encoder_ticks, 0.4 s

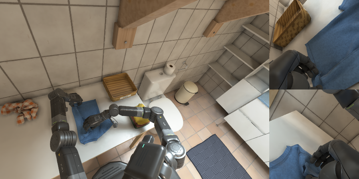R joints 66 27 -77 93 98 -39 -39, 445 80 38, 0 38 -93, 5 92 38, 26, tips 15 26 124, 21 67 125, 4 68 125, -12 68 122, -28 70 109. L joints 80 4 -38 17 72 -78 -87, 671 111 35, 12 4 -99, -4 100 3, 24, tips 15 -28 124, 21 -66 125, 4 -67 125, -12 -67 122, -27 -69 109. Torso joints 247. Base. Camera 82 175 994, 45 -47 -76, -48 -84 23
2797,2354,1176,3112,3168,1603,1600,26,15,26,124,21,67,125,4,68,125,-12,68,122,-28,70,109,2957,2092,1620,2246,2862,1157,1053,24,15,-28,124,21,-66,125,4,-67,125,-12,-67,122,-27,-69,109,247,0,0,2048

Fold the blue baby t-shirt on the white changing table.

2823,2350,1158,3117,3140,1586,1644,36,15,21,124,21,72,125,4,72,125,-12,73,122,-28,75,109,2961,2090,1646,2213,2886,1159,1027,36,15,-21,124,21,-72,125,4,-72,125,-12,-73,122,-27,-75,109,247,0,0,2048
